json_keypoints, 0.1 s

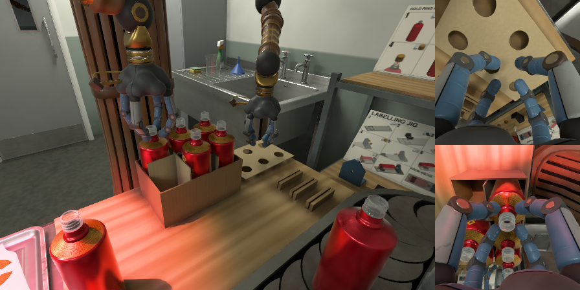R 446 -102 245, 0 0 -100, -75 67 1, 42, tips 0 -30 179, 30 0 179, 0 31 179, -30 0 178. L 457 305 107, 0 0 -100, -100 -6 0, 42, tips 0 30 179, 30 0 179, 0 -31 179, -31 0 179. Base. Camera 1022 -260 519, -73 48 -49, 54 84 1
{"right": {"points": [446.7, -102.7, 364.8, 469.3, -122.9, 244.6, 423.2, -81.7, 244.9], "thumb": [0.0, -30.4, 178.6], "index": [30.4, 0.1, 178.6], "middle": [0.1, 31.0, 179.0], "ring": [-30.4, 0.0, 178.4]}, "left": {"points": [456.9, 305.1, 226.9, 426.4, 303.0, 106.8, 488.2, 306.5, 107.0], "thumb": [0.0, 30.5, 178.8], "index": [30.2, 0.4, 178.5], "middle": [-0.5, -31.0, 179.2], "ring": [-30.9, 0.3, 178.8]}, "base": [0.0, 0.0, 0.000]}

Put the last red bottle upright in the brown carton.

{"right": {"points": [447.2, -103.6, 402.3, 469.6, -123.6, 282.2, 423.7, -82.6, 282.5], "thumb": [0.0, -30.5, 178.1], "index": [30.8, 0.0, 178.7], "middle": [0.1, 30.8, 179.0], "ring": [-30.7, 0.0, 178.1]}, "left": {"points": [456.7, 304.9, 227.2, 426.1, 302.9, 107.1, 488.0, 306.4, 107.3], "thumb": [0.0, 30.0, 178.7], "index": [30.3, 0.4, 178.5], "middle": [-0.5, -30.9, 179.2], "ring": [-30.8, 0.3, 178.8]}, "base": [0.1, 0.2, 0.000]}
